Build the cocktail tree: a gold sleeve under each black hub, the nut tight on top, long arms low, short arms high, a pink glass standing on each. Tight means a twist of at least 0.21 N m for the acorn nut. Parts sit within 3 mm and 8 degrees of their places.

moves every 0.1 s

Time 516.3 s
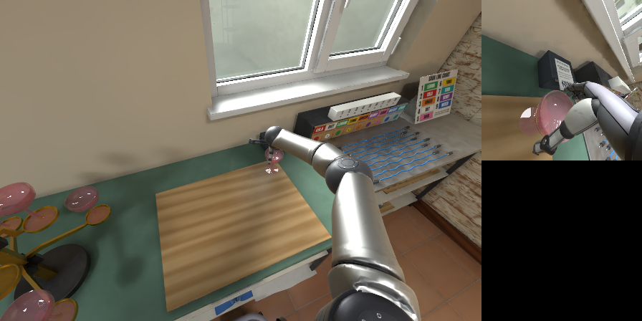C546 R533643402500600500539500592080t513482600i517596600m503596602r489597598e555576315 E479546

R500499499
Rt500506503i500494503m500495503r500496503
Rt500507503i500494503m500494502r500494502
Rt500506502m500494501r500494501
Rm500495500r500494501
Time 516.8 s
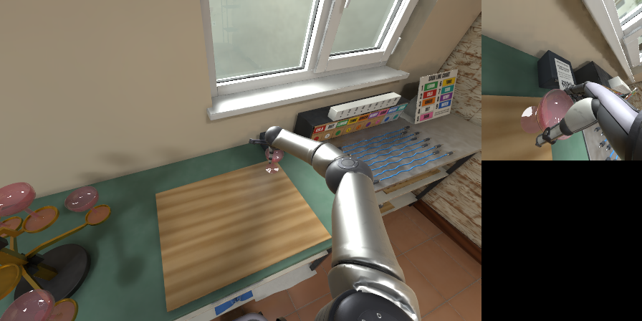C546 R533643402500600500539500592080t513491604i517588605m503586605r489588602e555576315 E479546

Rt500503501i500497501m500496500r500494500
Rt500497499i500502499m500495500r500494500
Rm500495500r500495500
Rm500495500r500494500
Rt500503501i501500500m500501500r500499500
Rt500509502i500496501m500499500
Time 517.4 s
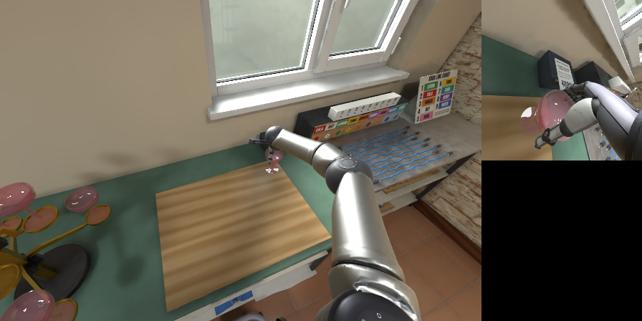C546 R533643402500600500539500592080t513489603i518589604m503582605r489580602e555576315 E479546

Rt500515503i500493502m500498500
Rt500514503i500493502m500496500
Rt500514503i500490503m500489500r500498500
Rm500488500r500496500
hold
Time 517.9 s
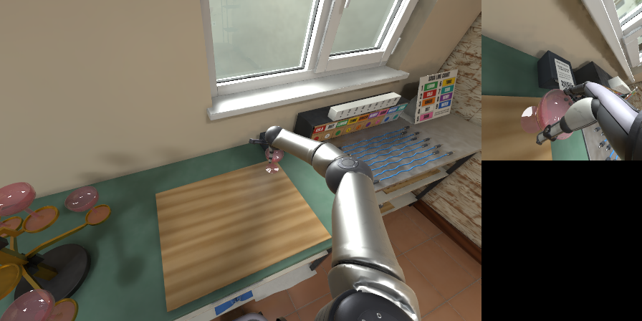C546 R533642402500600500539500592079t513493604i518586605m503582606r489579602e555576315 E479546

Rm500491500
Rt499517503i499492502
hold
R499494498500499499500
R497483497500498499500
R492469491500493500500
R483457482500486500500r501497500e525481490
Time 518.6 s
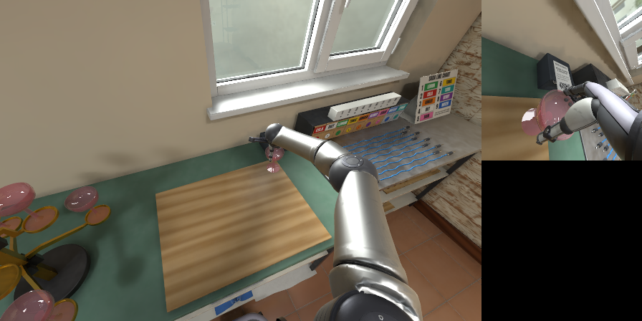C546 R532638401500600500537500593078t513493604i517586605m503581606r489578602e557573314 E479546

R475450472500478500500e531482487
R469448466500473500500
R466448462499469500500
R463450459499468500500
R463451458499467499500
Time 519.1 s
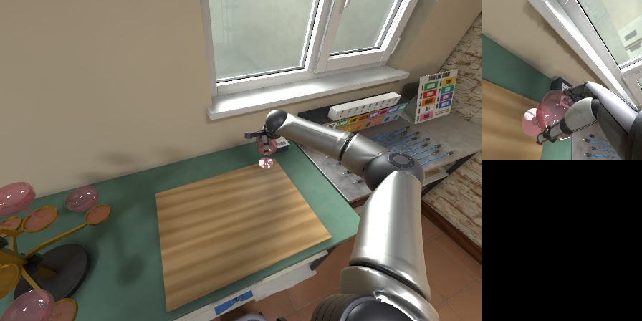C546 R519616387500600500498500600078t513493604i517586605m503581606r490577602e570565307 E479546

R463452457500466499500
R463454457500466500500
R464455456500466500500
R464456456500465500500e504491495
R464457455500465500500e501494498
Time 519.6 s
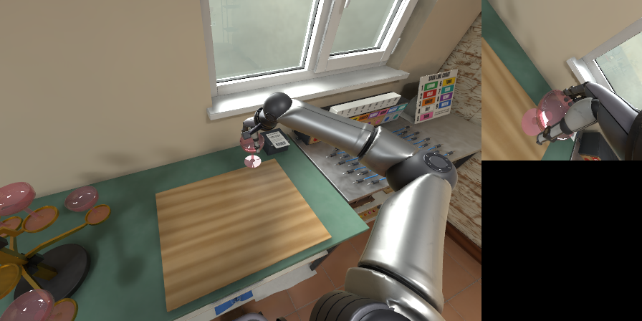C546 R504596369501600501449500586078t513493604i517586605m503581606r490577602e575559303 E479546

R463458455499464500500
R464460454499464500500
R465461455499465500500
R466463455500465500500
R470468460500469500500i500492502m502492500r499498501
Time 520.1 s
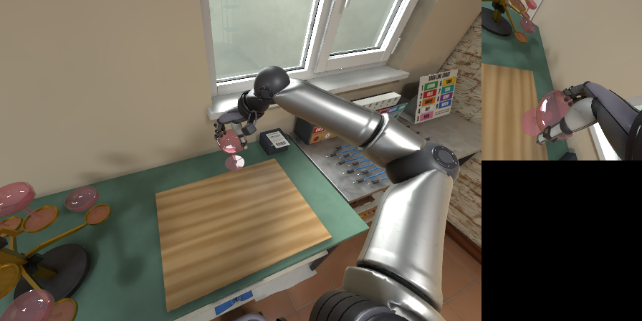C546 R489579349501600501412500548078t513493604i517586605m503581606r490577602e572555304 E479546

R476475468500476500500
R484484479500484500500
R492491489
hold
hold
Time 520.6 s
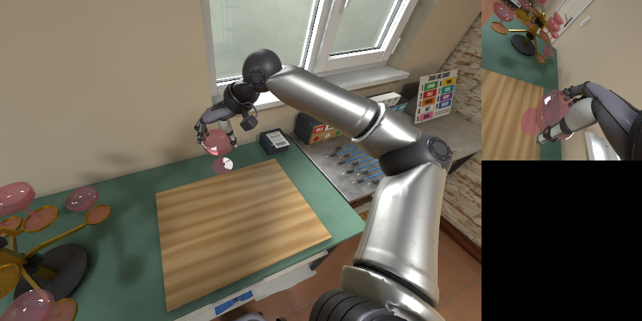C546 R483572340501600502403500525078t513493604i518585606m504581606r488577603e569552306 E479546

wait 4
R499500499
hold
hold
B500503504
B499510517
R497499499 B497519535
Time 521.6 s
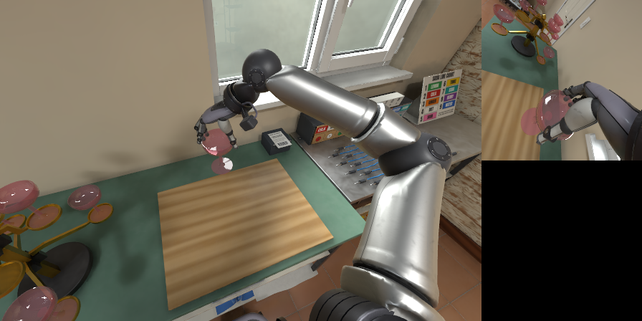C546 R482573340500600501403500526078t513493604i518585606m504581606r488577603e567552306 E479546

Rt499515502m500492499r501499500 B495527550
B493533560
R498499498500500500500 B493535563
B494533560
B495528552
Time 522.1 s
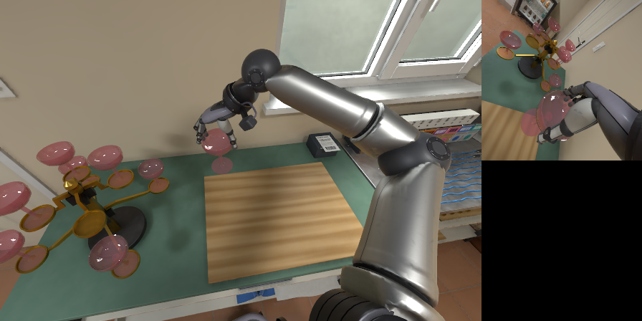C546 R482573341501600501403500526076t512494604i518585606m503581605r489577602e569552306 E479546

B496520537
B498510519
B501506511
B504510520
B507519537
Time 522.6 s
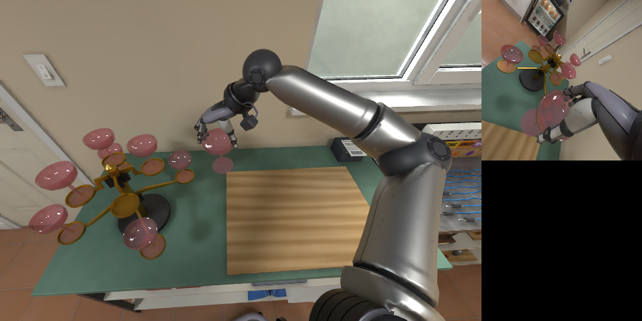C546 R482572341500600501403499526076t512494604i518585606m503581605r489577602e567552306 E479546

B509527552
B510532561
Rt501514503m500492500r501498500 B510533564
B509530559
B508524549
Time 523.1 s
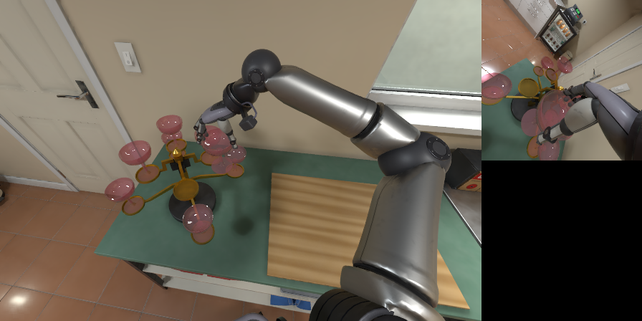C546 R482573341501600501403500526078t513492604i518585606m503581606r489577602e569552306 E479546

Ri499494501r500499500 B506517534
B503508516
hold
hold
hold
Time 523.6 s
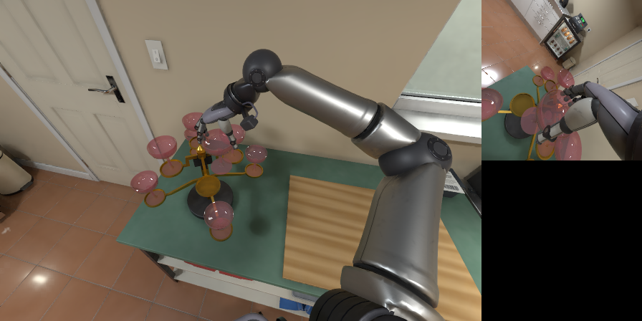C546 R482573341500600501403500526077t514493604i518584606m503581606r489577602e568552306 E479546

Rt498515502
hold
hold
hold
R494499496500495500500
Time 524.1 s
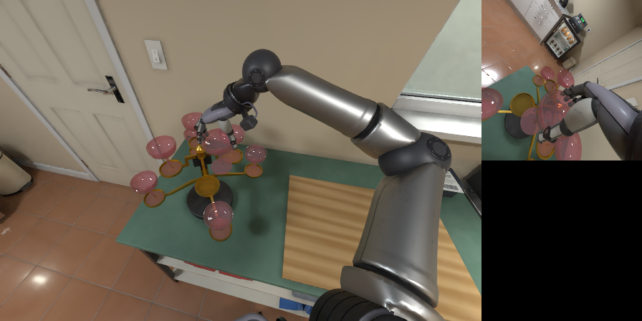C546 R482573341500600501403500526075t513494604i517584606m503581606r489577602e569552306 E479546

R486499492500489500500
R476502485501482500500
R471506481501480500500
R474510482500483501500
R481511487500489501500
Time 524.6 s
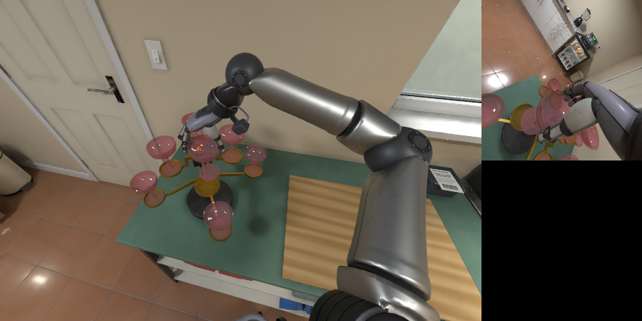C546 R474574335500600502400500503075t513495604i517584606m503581606r489577602e563552309 E479546

R490508493
R495504496500498500500
hold
hold
hold
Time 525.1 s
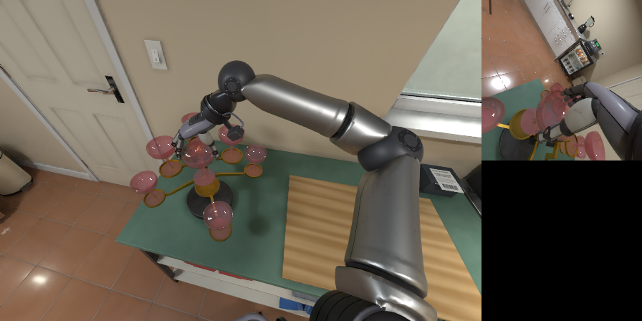C546 R471577333499600502400499498075t513495604i517584606m503581606r489577602e561552310 E479546

hold
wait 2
R499506499499500498500
R499514499498500496500
R498521500
R498522500499500497500e499510503
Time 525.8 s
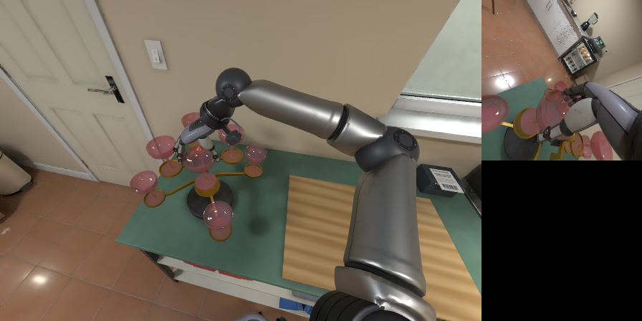C546 R471582334503600500400503498075t513495604i517584606m503581606r489577602e560553311 E479546

R499520500
R499515499
hold
R499503499t498513502m501491500r501498500
hold
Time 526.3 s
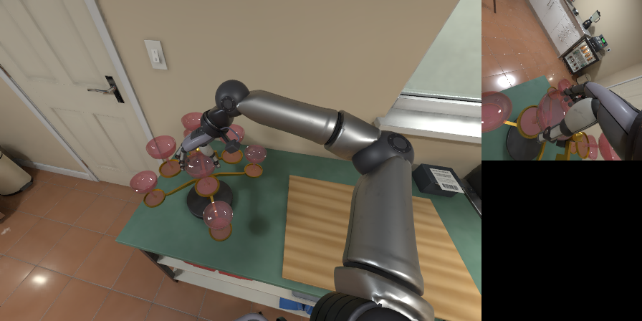C546 R471587334504600500400504498075t512494604i518584606m503581606r489577602e560556311 E479546

hold
Rt499507501i500498500m500495500r500499500
Rt501500500i499500500m499500500r499500500
Rt501499500i500502500m500502500r500502500
Rt500498500i500502500m500503500r500503500
Rt500498499i500503499m500504500r500505500
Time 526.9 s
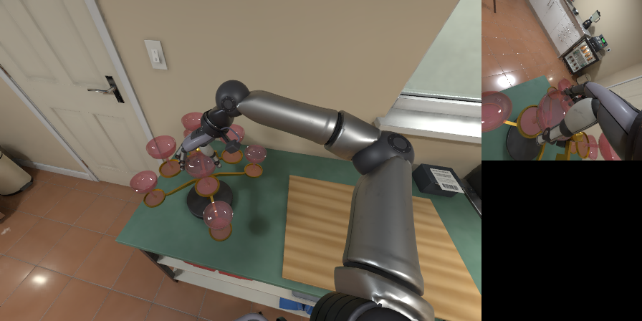C546 R471587334504600500400504498080t513491604i518587605m503583606r489579602e560556311 E479546

Rt500495498i500507496m500510498r500509500
R499500499t500490494i500512493m500512496r500515496
Rt500490494i500512492m500510496r500514496
Rt500495497i500506496
Rt501500500
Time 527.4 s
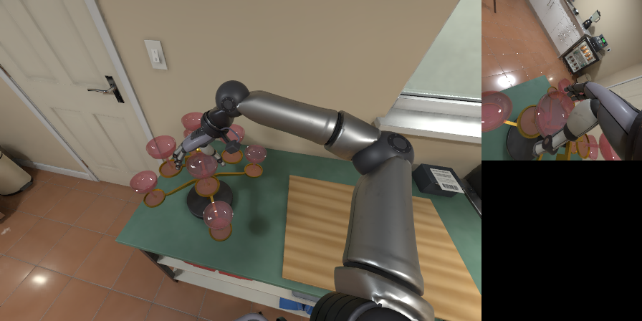C546 R471587334504600500400504498080t513480598i517597600m503596602r489596599e560556311 E479546

Rt499502502i500499501
Rt500502501
hold
hold
hold
R499489499
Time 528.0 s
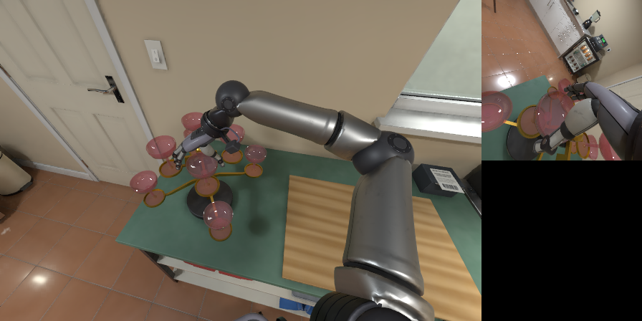C546 R471587334504600500400504498080t513483600i517596600m503597601r489597599e560556311 E479546

R498478498
R496470491
R494468482
R491465467
R489463454e496482496
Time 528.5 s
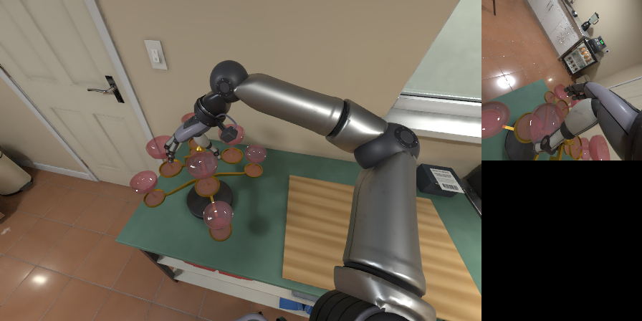C546 R469575329504600500400504498080t513483599i517596600m503597601r489597599e559550310 E479546

R488463447
R489466448
R490473458
R492481469
R495490482
